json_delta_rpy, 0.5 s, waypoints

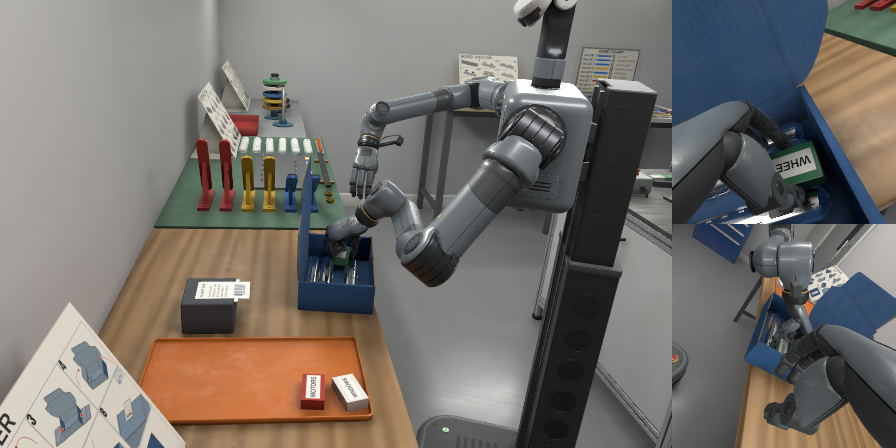R 472 -214 153, 0 14 -99, -3 99 14, 35, tips 17 21 124, 26 72 125, 6 72 124, -15 72 121. L 492 -5 44, 7 -22 -97, -94 -33 1, 25, tips 16 -14 124, 25 -66 125, 6 -45 64, -14 -42 56. Base. Camera 173 1364 693, 22 -90 -37, -97 -26 5

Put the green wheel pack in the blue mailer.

{"right": {"position": {"x": -0.3, "y": -0.3, "z": -0.2}, "rotation": {"roll": -0.1, "pitch": -0.1, "yaw": -0.1}, "thumb": {"thumb_x": 0.0, "thumb_y": 0.1, "thumb_z": 0.0}, "index": {"index_x": 0.3, "index_y": 0.7, "index_z": 0.0}, "middle": {"middle_x": 0.0, "middle_y": -0.1, "middle_z": 0.0}, "ring": {"ring_x": 0.0, "ring_y": 0.5, "ring_z": 0.1}}, "left": {"position": {"x": 0.0, "y": 0.5, "z": -3.9}, "grip": 0.10, "thumb": {"thumb_x": 3.1, "thumb_y": -17.8, "thumb_z": -2.2}, "index": {"index_x": -1.0, "index_y": 16.7, "index_z": -5.8}, "middle": {"middle_x": 0.0, "middle_y": -0.1, "middle_z": 0.0}, "ring": {"ring_x": 0.1, "ring_y": 0.1, "ring_z": 0.3}}}
